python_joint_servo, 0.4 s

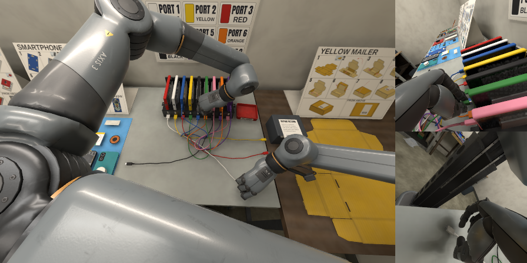R joints 75 73 -113 120 -52 46 52, 287 -104 24, 9 23 -97, -87 50 4, 8, tips 17 30 107, 25 64 110, 6 44 75, -13 40 66. L joints 99 33 -110 76 -83 96 2, 532 121 90, 24 11 -96, 49 -87 2, 0, tips 14 -38 124, 24 -54 126, 6 -51 124, -14 -43 56. Torso joints 636. Base. Head 18 58. Camera 116 22 577, 51 17 -84, 31 -95 0
right.servo_j([1.308, 1.281, -1.964, 2.092, -0.911, 0.798, 0.905])
right.gripper.move(0.008)
right.move_thumb(0.017, 0.030, 0.107)
right.move_index(0.025, 0.064, 0.110)
right.move_middle(0.006, 0.044, 0.075)
right.move_ring(-0.013, 0.040, 0.066)
left.servo_j([1.720, 0.571, -1.927, 1.333, -1.451, 1.670, 0.032])
left.gripper.move(0.000)
left.move_thumb(0.014, -0.038, 0.124)
left.move_index(0.024, -0.054, 0.126)
left.move_middle(0.006, -0.051, 0.124)
left.move_ring(-0.014, -0.043, 0.056)
torso.move(0.636)
base.move(0.000, 0.000, 0.000)
head.move(0.318, 1.005)

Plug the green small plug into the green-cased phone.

right.servo_j([1.307, 1.277, -1.962, 2.086, -0.908, 0.800, 0.904])
right.move_index(0.026, 0.064, 0.110)
right.move_middle(0.006, 0.044, 0.076)
left.servo_j([1.714, 0.564, -1.929, 1.298, -1.456, 1.669, 0.005])
left.move_thumb(0.021, -0.070, 0.109)
left.move_index(0.022, -0.033, 0.117)
left.move_middle(0.006, -0.038, 0.117)
head.move(0.319, 1.005)
